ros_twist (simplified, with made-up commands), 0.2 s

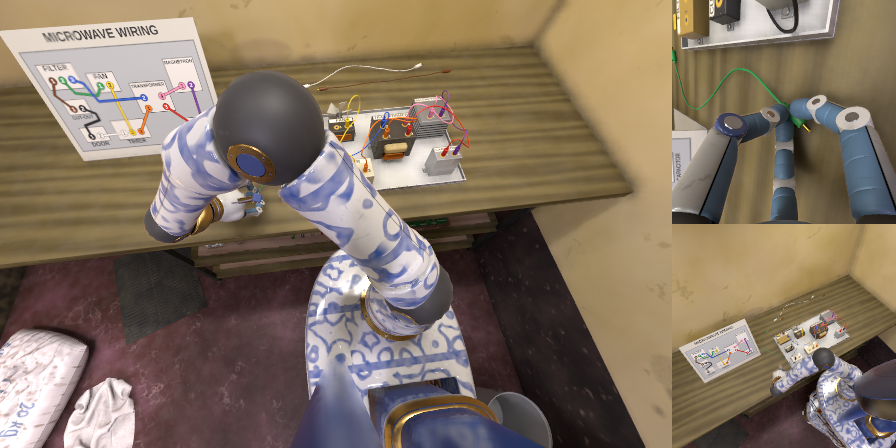R 372 316 869, 61 -37 -71, -61 36 -71, 3, tips 0 -4 146, 14 7 145, -7 5 146. Base. Head -7 66. Camera -1 144 1455, 41 -5 -91, -12 -99 0

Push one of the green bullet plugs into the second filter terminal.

twist: {linear: {x: 0.049, y: 0.134, z: -0.002}, angular: {x: -0.03, y: -0.01, z: 0.35}}
gripper: {position: 0.000}
thumb: {thumb_x: 0.000, thumb_y: 0.005, thumb_z: -0.003}
index: {index_x: -0.007, index_y: -0.003, index_z: -0.003}
middle: {middle_x: 0.005, middle_y: -0.003, middle_z: -0.005}
cmd_vel: {linear: {x: 0.000, y: 0.000}, angular: {z: 0.00}}
head: {pan: 0.00, tilt: 0.00}
